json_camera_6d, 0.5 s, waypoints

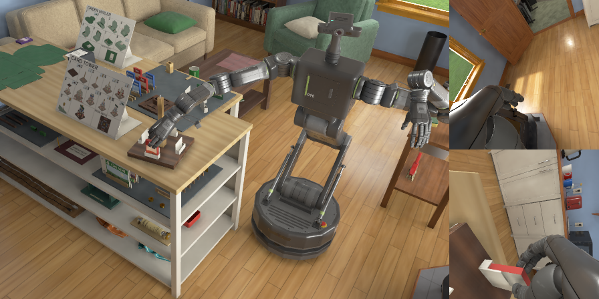R -305 -30 1785, -61 49 63, -31 58 -75, 21, tips 15 28 125, 24 65 125, 7 64 125, -10 41 61, -22 39 55. L 726 -54 1627, -7 79 60, 0 -61 80, 96, tips 15 12 123, 21 -106 124, 4 -106 125, -13 -107 122, -28 -104 102. Base. Camera 1183, 7 -79 -60
{"right": {"position": [-0.305, -0.030, 1.785], "rotation": [0.732, 0.651, 0.201, -0.313, 0.584, -0.749], "gripper": 0.021, "thumb": [0.015, 0.028, 0.125], "index": [0.024, 0.065, 0.125], "middle": [0.007, 0.064, 0.125], "ring": [-0.010, 0.041, 0.061], "little": [-0.022, 0.039, 0.055]}, "left": {"position": [0.726, -0.054, 1.627], "rotation": [-0.997, -0.061, -0.040, 0.005, -0.605, 0.796], "gripper": 0.096, "thumb": [0.015, 0.012, 0.123], "index": [0.021, -0.106, 0.124], "middle": [0.004, -0.106, 0.125], "ring": [-0.013, -0.107, 0.122], "little": [-0.028, -0.104, 0.102]}, "base": [0.000, 0.000, 0.000]}

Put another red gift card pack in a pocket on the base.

{"right": {"position": [-0.272, -0.046, 1.775], "rotation": [0.732, 0.651, 0.201, -0.313, 0.583, -0.750], "gripper": 0.022, "thumb": [0.015, 0.028, 0.125], "index": [0.024, 0.066, 0.125], "middle": [0.007, 0.066, 0.125], "ring": [-0.010, 0.040, 0.066], "little": [-0.022, 0.039, 0.058]}, "left": {"position": [0.726, -0.054, 1.627], "rotation": [-0.997, -0.060, -0.040, 0.004, -0.604, 0.797], "gripper": 0.096, "thumb": [0.015, 0.012, 0.123], "index": [0.021, -0.106, 0.124], "middle": [0.004, -0.106, 0.125], "ring": [-0.013, -0.107, 0.122], "little": [-0.028, -0.104, 0.102]}, "base": [0.000, 0.000, 0.000]}
